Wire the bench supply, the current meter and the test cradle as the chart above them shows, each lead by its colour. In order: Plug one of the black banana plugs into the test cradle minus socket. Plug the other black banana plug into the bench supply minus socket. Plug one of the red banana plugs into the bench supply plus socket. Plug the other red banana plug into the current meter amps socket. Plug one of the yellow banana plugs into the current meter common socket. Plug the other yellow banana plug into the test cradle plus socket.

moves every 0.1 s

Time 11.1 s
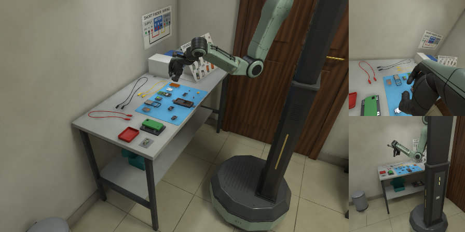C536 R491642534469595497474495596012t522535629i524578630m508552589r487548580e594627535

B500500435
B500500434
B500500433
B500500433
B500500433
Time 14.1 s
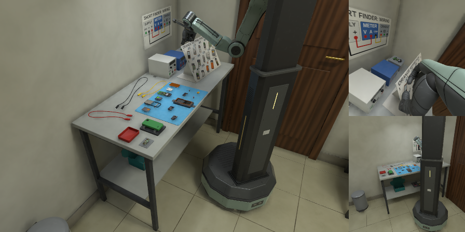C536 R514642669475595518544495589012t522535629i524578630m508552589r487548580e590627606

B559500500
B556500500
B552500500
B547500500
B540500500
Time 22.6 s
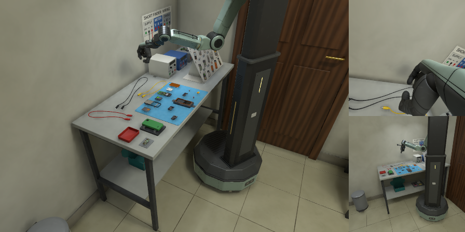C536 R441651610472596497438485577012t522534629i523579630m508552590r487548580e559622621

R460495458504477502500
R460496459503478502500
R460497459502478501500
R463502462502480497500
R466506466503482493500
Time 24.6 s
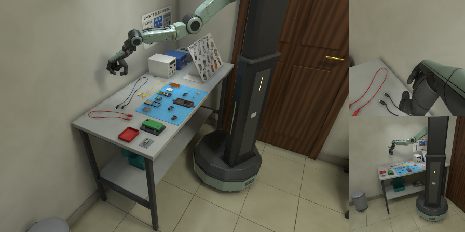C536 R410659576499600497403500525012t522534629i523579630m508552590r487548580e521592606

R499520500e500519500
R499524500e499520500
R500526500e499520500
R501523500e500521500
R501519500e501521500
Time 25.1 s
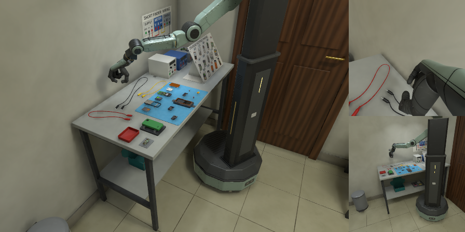C536 R410672576499600497403500525012t522534629i523579630m508552590r487548580e520603605

R500519500e500520500
R500521500e500520500
R500521500e500521500
R500519500e501521501
R500519500e500521500
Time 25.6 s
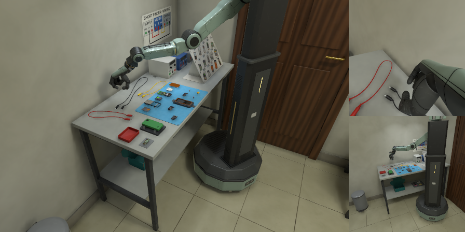C536 R410684576499600496403500525012t522534629i523579630m508552590r487548580e520614605

R500520500e500521500
R500521500e500522500
R500521500e500522501
R500522500e500522501
R501522501e500522501
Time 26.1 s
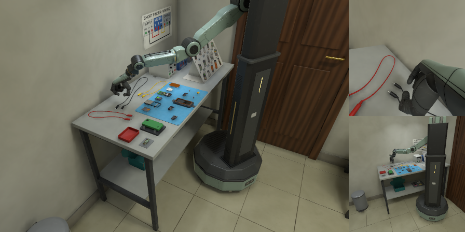C536 R410696576499600497403500525012t522534629i523579630m508552590r487548580e520626605

R501520501e501521501
R500518500e500520500
R500519500e500520500
R500519500e500521500
R500515500e501522500
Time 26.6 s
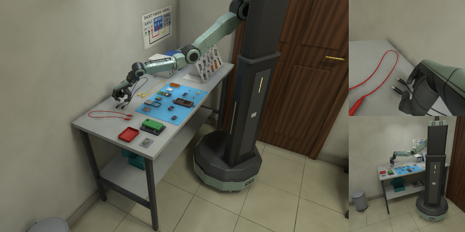C536 R410707576499600497403500525012t522534629i523579630m508552590r487548580e520638606

R500510500e501517500
R501505500
hold
hold
hold
hold
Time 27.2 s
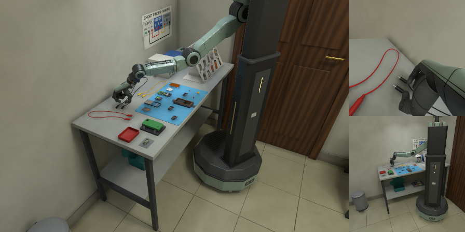C536 R410709576499600497403500525012t522534629i523579630m508552590r487548580e521642606

R499503500500500502500t500502500i500498500
R499506499501500504500t500505500i501495500
R499510499502500506500
R498512498502500508500i500496500
R499513499501500506500t500497500i499500500
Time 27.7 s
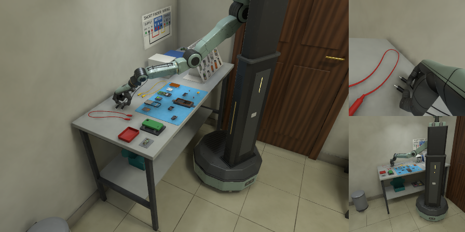C536 R409713576490600499404491525005t522539629i524574630m508552590r487548580e523645605

R501511499500500503500t501503498i501495498m500500498r500500498
R504508499500500502500t500498500i500499500m500500499r499500500
R507505499500500500500t500499500r500500501
R507503499499500497500t500505498i501495498m500500499r500500499
R506502498498500494500t500501501i500501501m500500501r501500500
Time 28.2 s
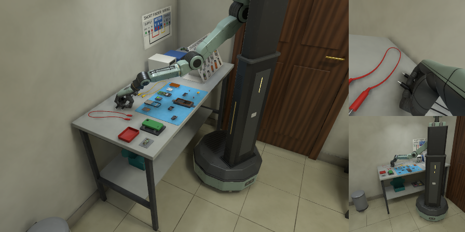C536 R411717575489599499404490525004t523539628i524572630m508552589r487548580e526648605

R503502499498500492500t500501501i500502501
R501502500499500493500r500500501
R500501501499500496500
R501500501
hold
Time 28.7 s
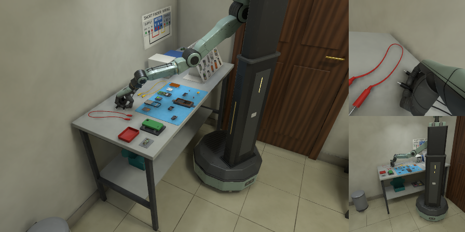C536 R412718575499600496403500525004t523540629i524573631m508552590r487548580e522643605

hold
R500501499t500502500i500498500
Rt500506500i500495500
R500501500
Ri500498500
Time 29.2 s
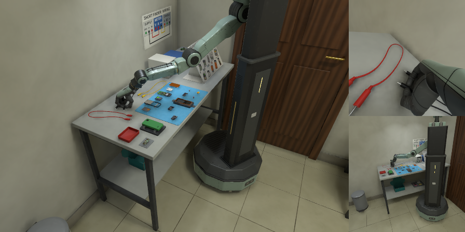C536 R412718575499600496403500525000t522543629i524570631m508552590r487548580e522643605

Rt500502498i500497498m500500499r500500499
Rt501506496i502493496m500500496r500500496
Rt501509494i502490494
Rm500500496r500500496
Rt501509496i501490496m500500496r500500497
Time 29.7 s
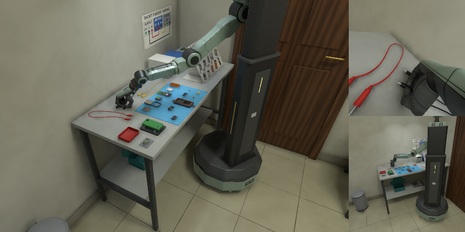C536 R412718575499600496403500525000t523544628i525569629m508552585r487548576e522643605

Rm500500496r500500497
Rm500500496r500500497
R500498500m500500496r500501497
R500493500e499492500
R500487500i502491495m500500497r500501497e499484499
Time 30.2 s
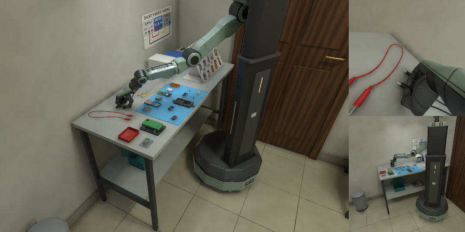C536 R412717575499600496403500525000t522544628i524569630m508552579r487549571e522642605

R500481500e499479500
R501478500m500501498r500501498e500479500
R501474500e501480500
R501473500m500501498r500502499e501480500
R500475500e500479500
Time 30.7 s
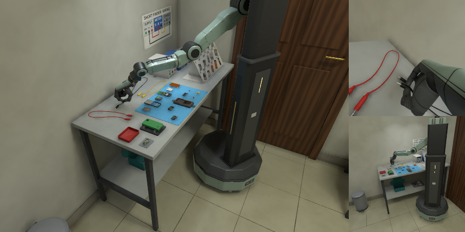C536 R412703575499600496403500525000t522544628i525569630m508554576r487551568e522631605

R500478500e499478500
R500479500e499478500
R500479500e499478500
R500479500e499478500
R500479500e499479500
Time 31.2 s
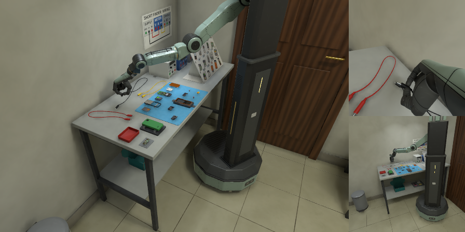C536 R412691575499600496403500525000t522544628i525569630m508554575r487552568e522619605

R500480500e499479500
R501479500e500480500
R500478500e500479500
R500479500e499479500
R500479501e500479500
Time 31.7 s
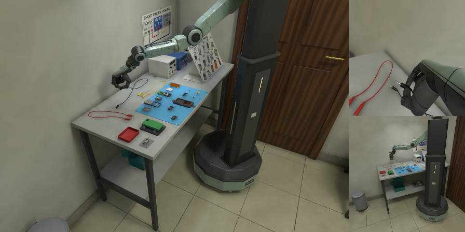C536 R412680575499600496403500525000t522544628i525569630m508554575r487552568e522607605

R501480501e500479500
R501478500e500478500
R500478500e499478500
R500479500e499478500
R500484500e498477499
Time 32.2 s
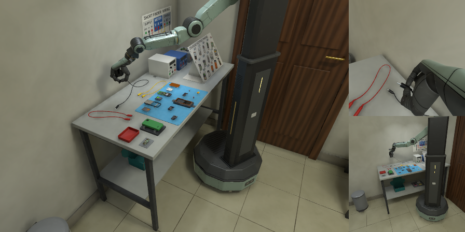C536 R412669575499600496403500525000t522544628i525569630m508554575r487552568e522595605

R500489500e498481499
Re499491500
hold
R500499500
R500498500
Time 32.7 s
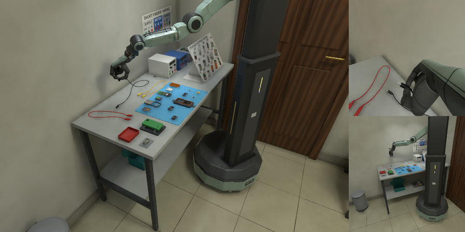C536 R412665575499600496403500525000t522544628i525569630m508554575r487552568e522590605

hold
hold
R501501502500501501500t503515492i503486492m500500501
R503504505499502503500t503517491i503484491
R506509511498503506500t503518491i501483490
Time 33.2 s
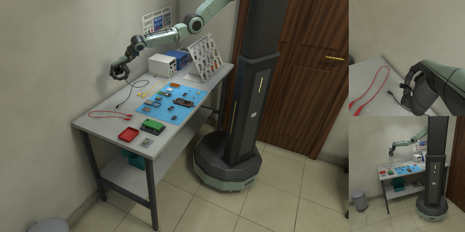C536 R412666576497600496404498526000t522545628i529568630m508554576r487552568e524593606

R510514517497505510500i499483489
R515516524497508512500
R519516531497510513500
R522513536497511511500
R525509541498513508500
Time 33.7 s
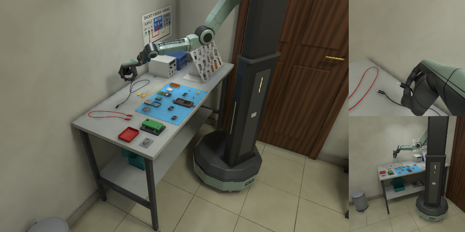C536 R420673590475597492411481541000t522545628i525569631m508554576r487552568e543613615

R527503544499514505500
R529499546499514502500
R530496548499515500500
R530496549499515499500
R529496548499515499500
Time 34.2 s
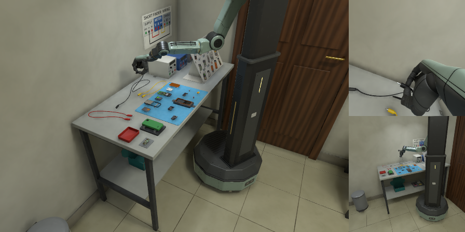C536 R436673616470595497426479564000t522545628i525569631m508554576r487552568e561624625

R529496548499515499500
R530496549499515499500
R530496548499515500500
R530495548499516500500
R529495548499515499500
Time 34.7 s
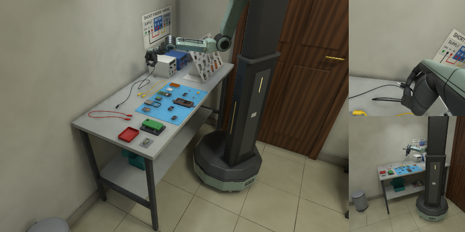C536 R452670643469595502448481583000t522545628i525569631m508554576r487552568e574628631

R529496549499515499500
R530496549499515500500
R530495548499516500500
R530496548499516500500
R529496548500515500500
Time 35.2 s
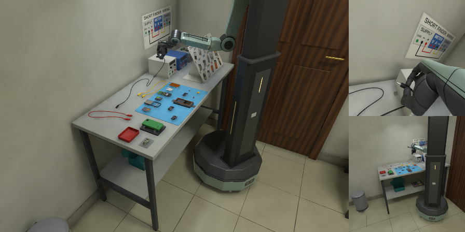C536 R469668670470595507473484595000t522545628i525569631m508554576r487552568e583630635

R530496548499515499500
R531498547498515498500
R531500546497514498500
R532501546496513497500
R533502546495513496500
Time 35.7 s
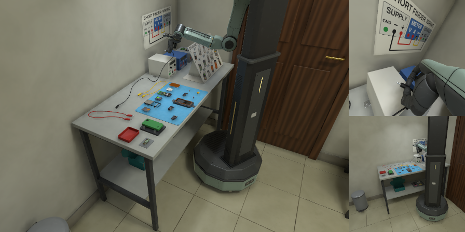C536 R486667696475596509499490600000t522545628i525569631m508554576r487552568e587631638

R534505546494513496500
R534506545493512496500
R535506545492511495500
R536506545492512495500
R535505545493512496500t504517491
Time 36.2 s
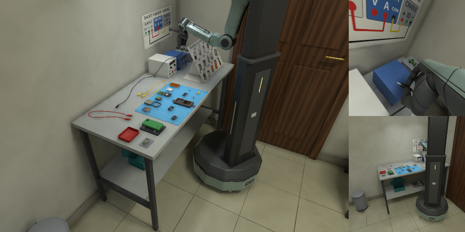C536 R506670720483599499521505598000t522545628i525569631m508554576r487552568e584630644

R535505545492511497500
R535505545492511497500
R536506545492511498500
R536506545492510498500
R536506545492510498500
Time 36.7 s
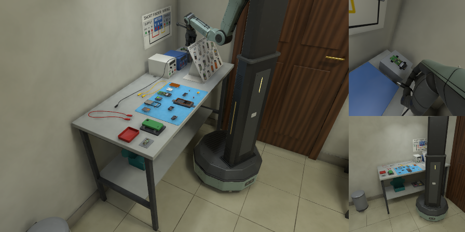C536 R526673745486598485541519589000t523545628i525569631m508554576r487552568e579627658

R535506544492510499500
R535507543492510499500
R534511539493509499500
R531518534495507500500
R527527526497505500500
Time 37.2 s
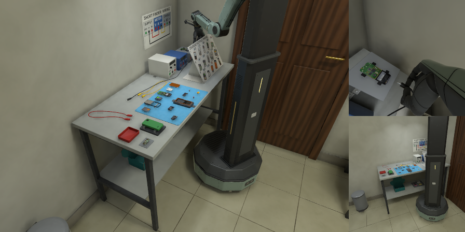C536 R545680767482595473556532577000t523545628i525569631m508554576r487552568e578619678

R523533518498504500500
R517537511
R510537506
R505533502501500499500
R502525502
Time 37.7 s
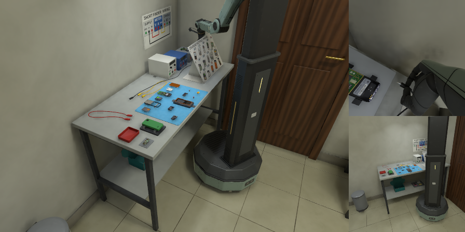C536 R554699773481594470558535573000t523545628i525569631m508554576r487552568e579615686

R499517501
R499511500
R499505500
hold
hold
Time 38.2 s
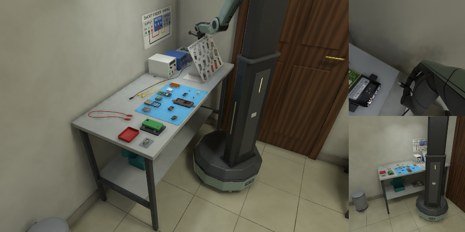C536 R554704773482594471558534574000t523545628i525569631m508554576r487552568e578614688

hold
hold
R499503500500500501500
R497506501501499502500
R496508502502498502500
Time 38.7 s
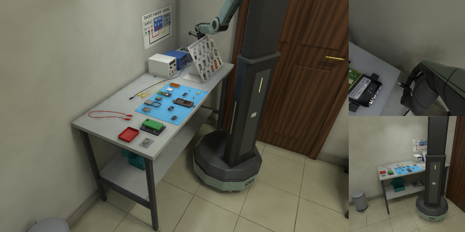C536 R553706774480594472557534575000t523545628i525569631m508554576r487552568e578614688

R495509502502498502500
R496507501501499502500
R497503501500499501500
R497501502
R496500502
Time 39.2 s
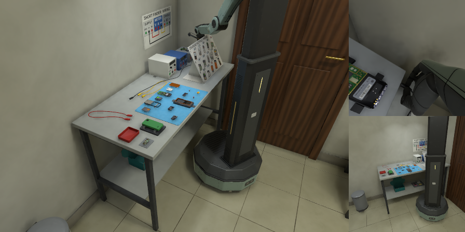C536 R550709775479594472555535576000t523545628i525569631m508554576r487552568e577613690

R496500502
R496499502
hold
hold
R496500502t504519490i504480486
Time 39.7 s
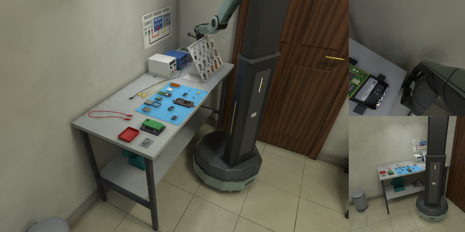C536 R550709775479594472555535576000t523545628i525569631m508554576r487552568e577612691

R494500503t505521488i505478484
R493499504t505522488
R493499504
R493499504
R492498505
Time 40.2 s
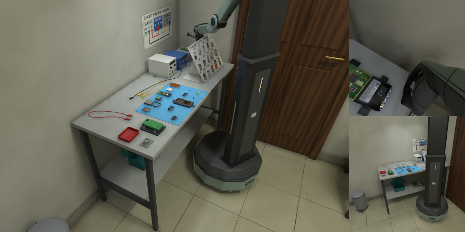C536 R548709776479594472555535576000t522546628i524569631m508554576r487552568e575610693

R491498505
R490498505
R490498505
Rt504522486i505478485
hold
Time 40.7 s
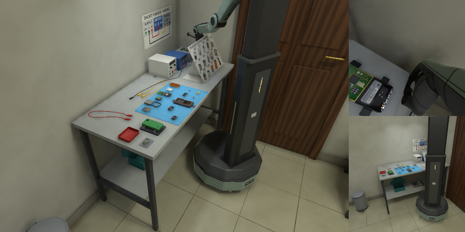C536 R548709776479594472555535576000t521546628i524569631m508554576r487552568e575609694

R491498504
hold
R490498504
hold
R489498505
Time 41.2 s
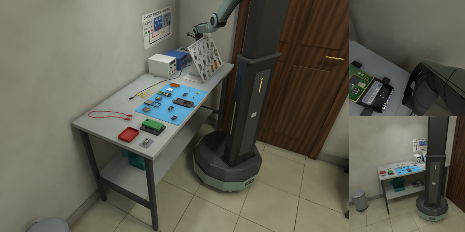C536 R548709776479594472555535576000t520547627i524569631m508554576r487552568e575609694

hold
R489497505
R492498504
hold
hold
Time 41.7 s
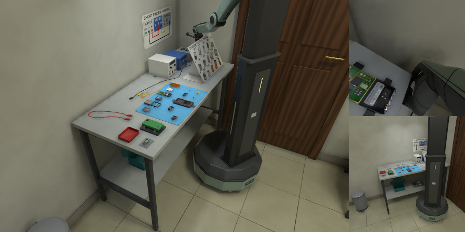C536 R547709777479594472555535576000t519547627i524569631m508554576r487552568e574608695

R495498502
R498498500
R499498500
R500498499
R500499499
